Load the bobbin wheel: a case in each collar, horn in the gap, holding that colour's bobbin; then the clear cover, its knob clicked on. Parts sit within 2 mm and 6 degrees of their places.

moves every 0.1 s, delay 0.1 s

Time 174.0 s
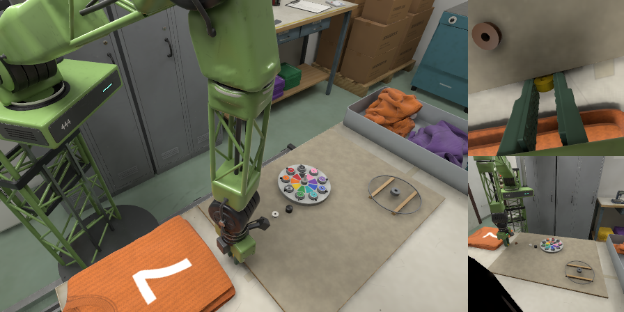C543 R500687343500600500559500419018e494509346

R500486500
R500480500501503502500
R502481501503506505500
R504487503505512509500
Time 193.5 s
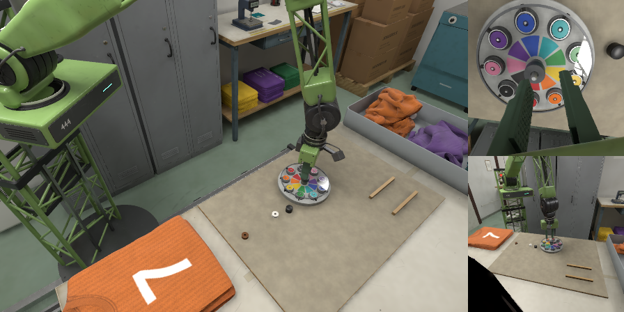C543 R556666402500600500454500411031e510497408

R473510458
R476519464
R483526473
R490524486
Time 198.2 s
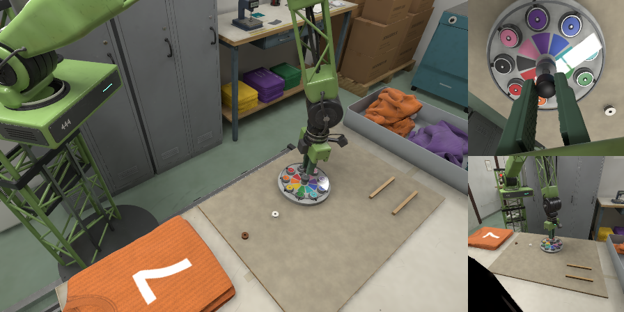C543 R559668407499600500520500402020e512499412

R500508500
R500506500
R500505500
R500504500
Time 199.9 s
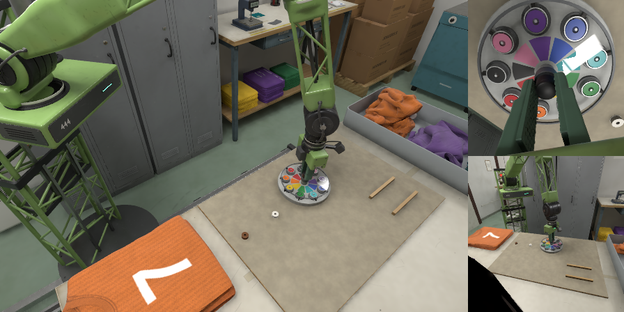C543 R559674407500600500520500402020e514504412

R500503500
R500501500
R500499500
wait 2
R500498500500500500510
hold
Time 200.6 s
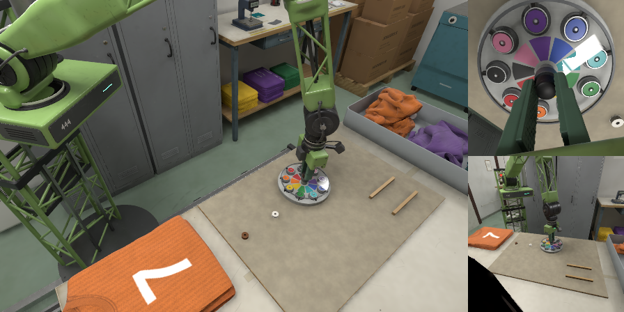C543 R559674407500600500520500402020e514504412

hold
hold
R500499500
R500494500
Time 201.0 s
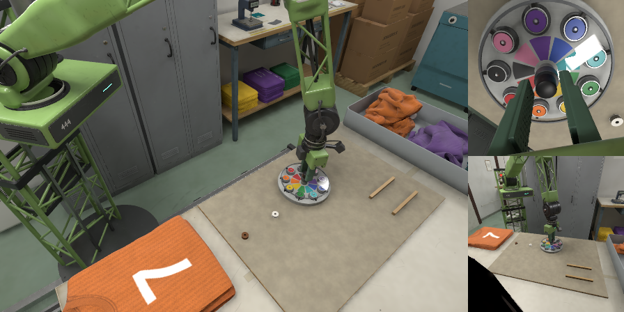C543 R559673407500600500520500402030e514503412

R499485499500500500520
R497475499
R491465498500500500540
R483458497500500501536
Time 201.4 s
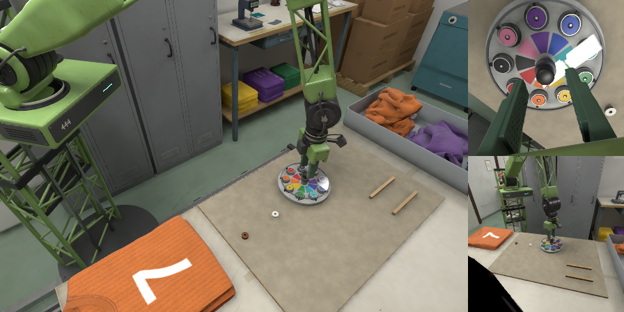C543 R558665407501600500520500402050e511498412

R475456495500500501532
R469459493
R469467494
R476479496
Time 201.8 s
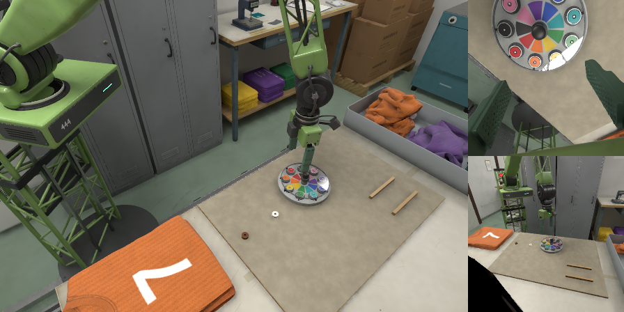C543 R547648405500600500520500402089e501481411

R486490498
R494496498
hold
hold
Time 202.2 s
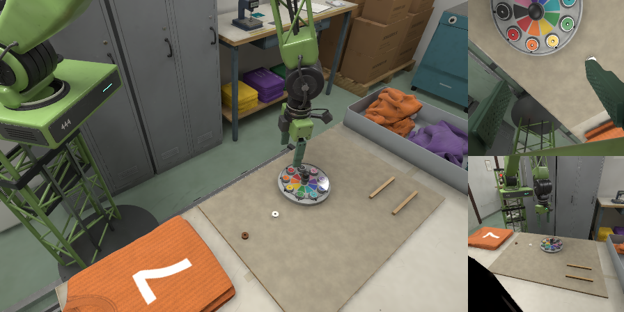C543 R542643404500600500520500402089e496474410

hold
hold
hold
hold
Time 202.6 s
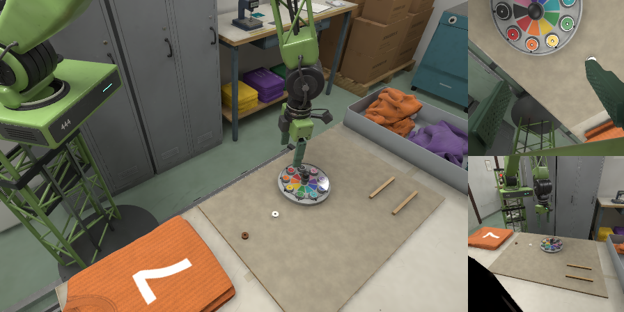C543 R542643404500600500520500402089e496474410

hold
hold
hold
hold
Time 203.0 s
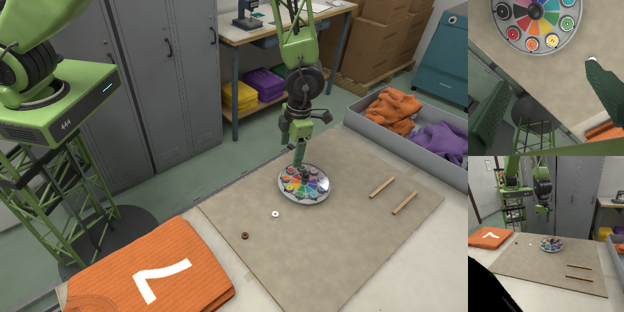C543 R542643404500600500520500402089e496474410

done
